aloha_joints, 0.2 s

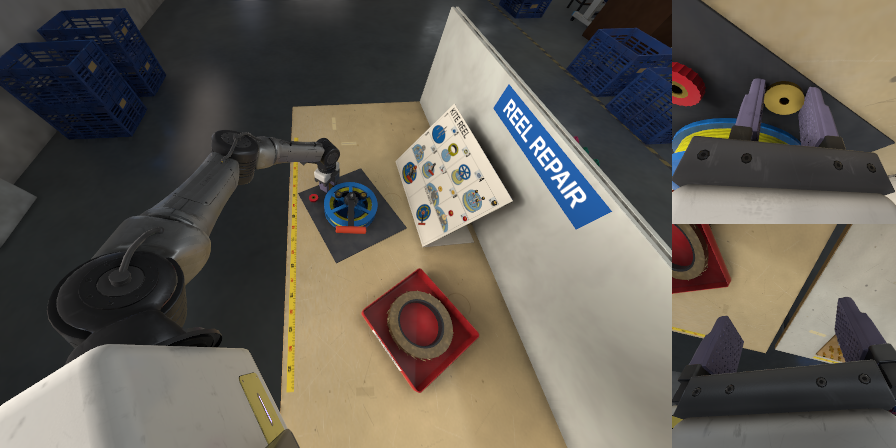R joints 104 72 -94 125 99 -95 53, 400 -340 361, 0 0 -100, 0 -100 0, 94. L joints 62 55 -91 56 90 -61 -72, 537 546 18, 0 0 -100, 96 29 0, 37. Torso joints 408. Head 52 60. Camera 200 53 740, 30 39 -87, 79 -61 0
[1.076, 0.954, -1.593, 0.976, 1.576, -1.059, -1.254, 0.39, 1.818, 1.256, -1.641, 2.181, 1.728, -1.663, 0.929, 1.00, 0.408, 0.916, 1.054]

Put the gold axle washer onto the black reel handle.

[1.111, 0.991, -1.587, 1.039, 1.559, -1.098, -1.233, 0.00, 1.818, 1.255, -1.641, 2.181, 1.728, -1.662, 0.930, 1.00, 0.408, 0.913, 1.053]
